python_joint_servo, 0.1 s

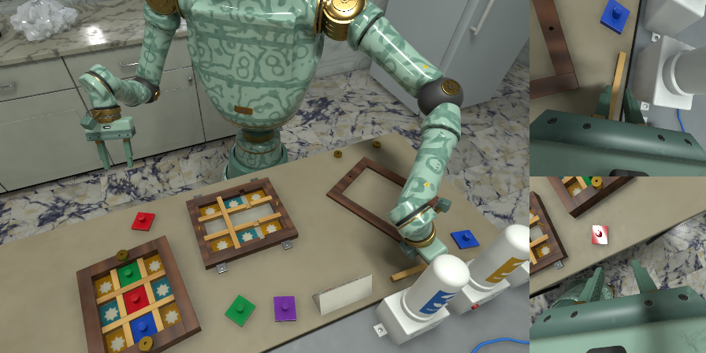R joints 15 21 -2 125 80 -134 -137, 441 -259 133, 39 16 -91, 42 -91 2, 50. L joints 60 60 -75 73 85 -105 0, 442 567 53, -16 48 -86, 79 58 18, 22. Torso joints 359. Base. Camera 919 288 761, -65 -18 -74, -28 96 1
right.servo_j([0.257, 0.363, -0.037, 2.186, 1.388, -2.336, -2.388])
right.gripper.move(0.050)
left.servo_j([1.049, 1.047, -1.307, 1.272, 1.482, -1.827, 0.008])
left.gripper.move(0.022)
torso.move(0.359)
base.move(0.000, 0.000, 0.000)

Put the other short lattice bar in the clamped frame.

left.servo_j([1.045, 1.039, -1.308, 1.260, 1.475, -1.817, 0.002])
